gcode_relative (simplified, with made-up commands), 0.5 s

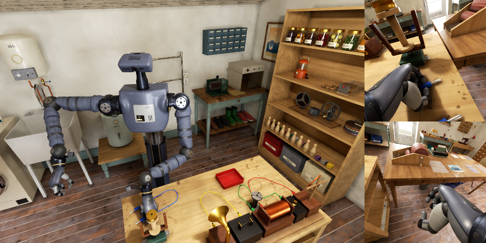R 439 -400 1002, 10 35 -93, 97 -26 0, 14, tips 17 26 106, 18 67 108, 6 44 74, -10 40 66, -21 39 60. L 523 0 846, 20 -30 -93, -83 -56 0, 3, tips 18 -32 106, 18 -57 108, 7 -43 74, -10 -40 66, -22 -39 60. Base. Camera 1118 235 1798, -86 -1 -50, 2 100 -4

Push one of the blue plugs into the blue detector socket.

T1 G91 G1 X0.0 Y0.0 Z0.0 A0.0 B0.0 C0.0 S14.2
T2 G91 G1 X0.2 Y-0.5 Z0.0 A0.2 B0.1 C0.0 S0.0
T2 M100 (thumb) 2.5 -13.0 -7.1
T2 M100 (index) 3.3 10.8 -8.8
T2 M100 (middle) 0.4 -0.2 -4.9
T2 M100 (ring) 0.1 -0.1 -4.0
T2 M100 (little) 0.9 -0.2 -3.5
